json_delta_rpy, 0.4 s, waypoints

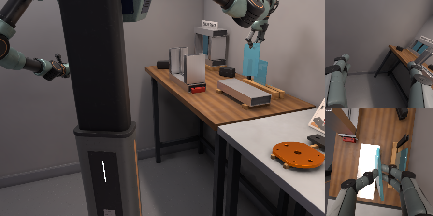R 524 -580 1143, 24 21 -95, 60 -80 -2, 0, tips 0 -8 142, 12 9 145, -12 9 145. L 379 331 1057, 98 1 -20, 8 -94 34, 126, tips 0 75 145, 12 -74 147, -12 -74 147. Base. Camera -964 -357 1386, 92 16 -37, 15 -99 -4

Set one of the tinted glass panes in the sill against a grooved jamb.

{"right": {"position": {"x": 72.7, "y": 128.5, "z": 68.3}, "rotation": {"roll": -7.0, "pitch": -6.1, "yaw": 1.8}, "thumb": {"thumb_x": 0.0, "thumb_y": 24.5, "thumb_z": -15.7}, "index": {"index_x": 0.0, "index_y": -21.3, "index_z": -10.9}, "middle": {"middle_x": 0.0, "middle_y": -21.0, "middle_z": -11.0}}, "left": {"position": {"x": -0.4, "y": 0.5, "z": 0.1}, "rotation": {"roll": -0.1, "pitch": 0.0, "yaw": 0.0}}, "base": {"forward": -0.1, "left": 0.0, "turn_left": 0.0}}
